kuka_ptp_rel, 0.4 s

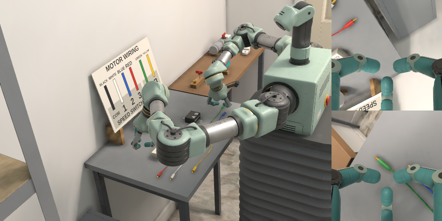R joints 90 31 -111 116 -150 126 125, 432 -240 45, 7 -50 -86, -12 86 -50, 21, tips 0 -18 133, 16 9 132, -16 9 132. L joints 96 65 -89 119 -137 106 110, 490 350 172, 33 9 -94, -1 100 10, 22, tips 0 19 133, 16 -9 132, -17 -9 132. Torso joints 380. Base. Camera -302 1339 1076, 48 -71 -52, -86 -51 -9

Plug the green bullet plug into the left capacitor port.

R: PTP_REL {A1 -0.27, A2 0.84, A3 -1.52, A4 -0.73, A5 0.28, A6 -2.50, A7 0.71}
R: GRIP(21.7)
L: PTP_REL {A1 -0.23, A2 0.01, A3 -0.02, A4 0.04, A5 -0.11, A6 -0.20, A7 0.16}
L: GRIP(22.0)
SET_torso({t1 1.6})
